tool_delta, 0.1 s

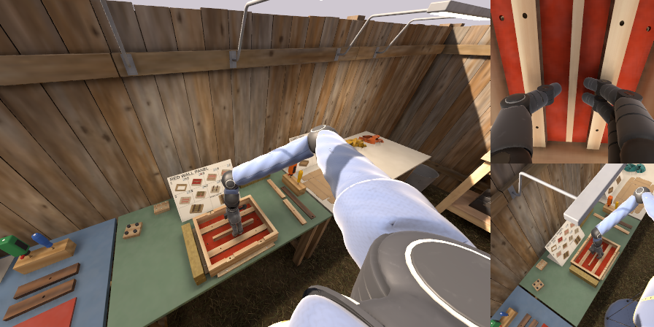R -67 874 539, 0 100 0, 47 0 -88, 38, tips 0 -31 177, 15 29 178, -15 29 178. Base. Camera 930, 0 60 80, 100 0 0

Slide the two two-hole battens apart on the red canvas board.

R501500510500500500500t500500500i500499500m500500500 B500500500
